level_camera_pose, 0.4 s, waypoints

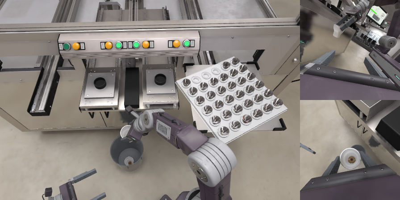R -101 831 352, -45 88 18, 38 0 93, 73. L -223 890 144, 86 14 48, 50 -25 -83, 110. Camera 1632, 0 84 54, 100 0 0
R475708338455588518538500593073 L444722286586514548550475417110

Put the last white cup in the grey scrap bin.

R464744341455589510523501597067
